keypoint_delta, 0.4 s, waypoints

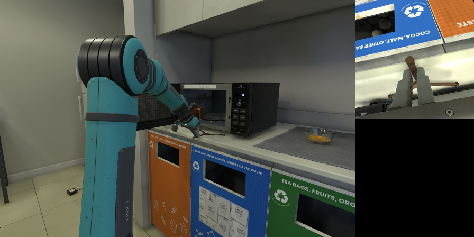R 103 271 1026, 46 79 41, -67 0 74, 9. Base. Camera 1187, 0 17 98, 100 1 0

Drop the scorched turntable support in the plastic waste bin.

R496486496493500506505500493 B500500500
